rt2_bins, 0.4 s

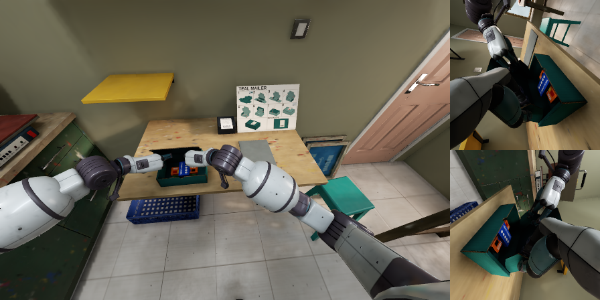R 641 85 947, 75 2 -66, 5 100 9, 2, tips 22 34 153, 29 55 152, 6 58 153. L 632 265 943, 74 4 -67, -13 99 -8, 13, tips 21 -36 153, 29 -56 153, 6 -83 154. Base. Head -4 47. Camera 167 -6 1490, 68 -5 -73, -7 -100 0

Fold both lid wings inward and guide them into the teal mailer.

0 116 127 106 131 74 127 255 128 128 128 129 129 128 128 128 128 117 126 107 130 75 127 255 128 128 128 128 128 128 128 128 128 128 128 128 128 128
